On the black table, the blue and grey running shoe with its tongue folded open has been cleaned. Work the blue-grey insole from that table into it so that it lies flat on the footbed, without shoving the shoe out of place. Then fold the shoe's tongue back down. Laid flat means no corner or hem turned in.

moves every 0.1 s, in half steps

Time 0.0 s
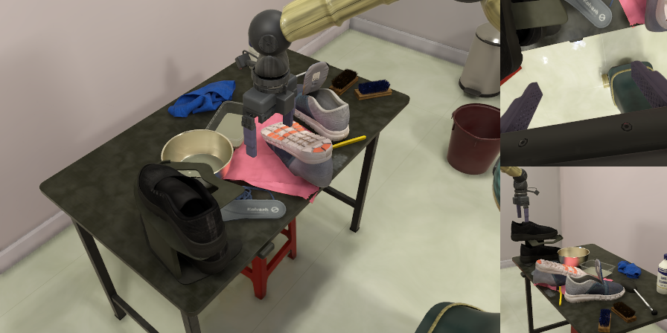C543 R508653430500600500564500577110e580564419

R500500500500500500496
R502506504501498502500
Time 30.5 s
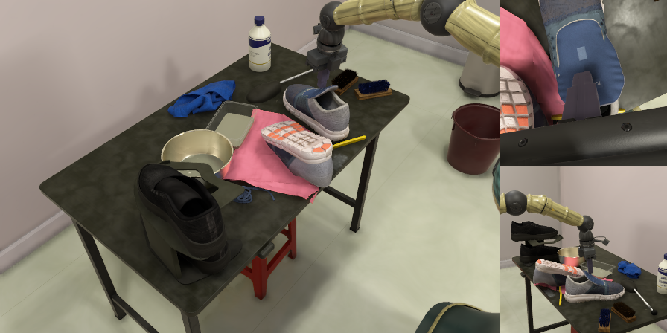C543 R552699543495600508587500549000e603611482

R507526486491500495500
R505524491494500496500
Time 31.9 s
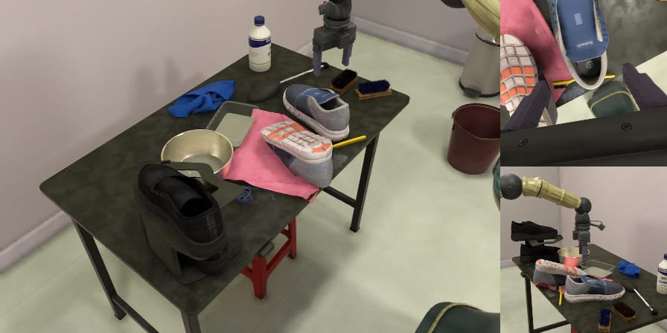C543 R556677535500600500587500549090e607595480

R504478494
hold
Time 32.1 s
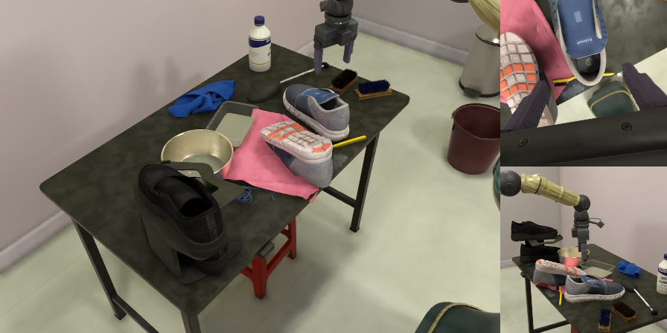C543 R556675534500600500587500549090e607592479

hold
hold
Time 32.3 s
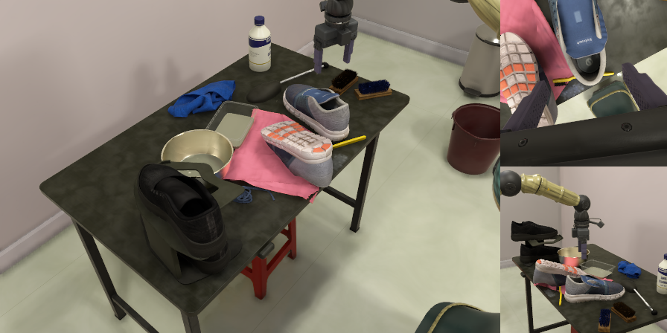C543 R556676534500600500587500549090e607592479

hold
hold
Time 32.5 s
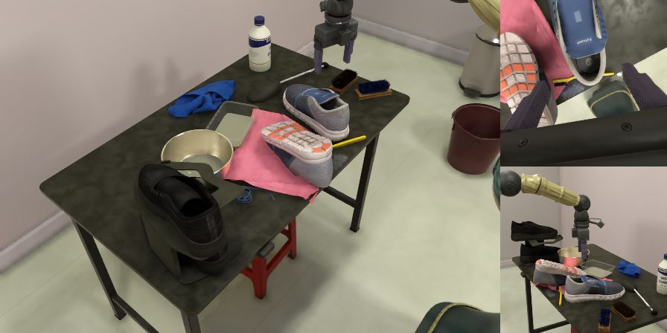C543 R556676534500600500587500549090e607592479

hold
hold
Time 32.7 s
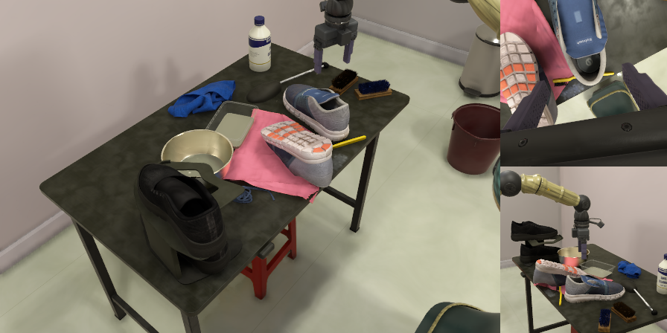C543 R556676534500600500587500549090e607592479

hold
hold
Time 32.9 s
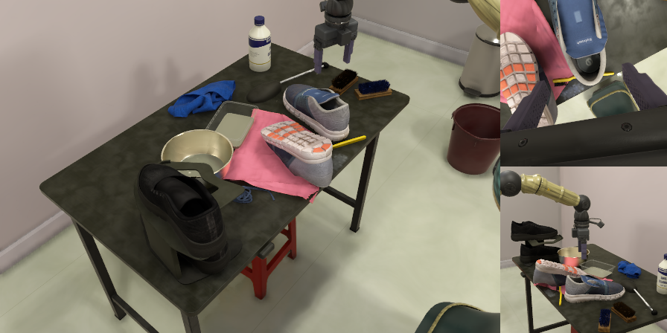C543 R556676534500600500587500549090e607592479

done
